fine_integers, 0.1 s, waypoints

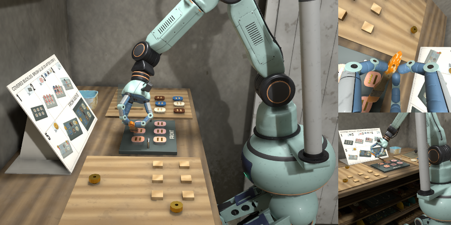R 460 138 97, 19 57 -80, 98 -14 14, 18, tips 0 -24 132, 13 8 129, -8 8 129. Base. Camera 361 1170 539, -3 -93 -36, -100 2 3
46025,13794,9660,-20076,-18242,-7983,1762,0,-2383,13183,1338,776,12924,-766,809,12948,0,0,0

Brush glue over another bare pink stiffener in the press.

45605,14507,9362,-20098,-18251,-7996,170,0,-870,12368,1011,-253,12334,-620,-644,12256,5,9,2
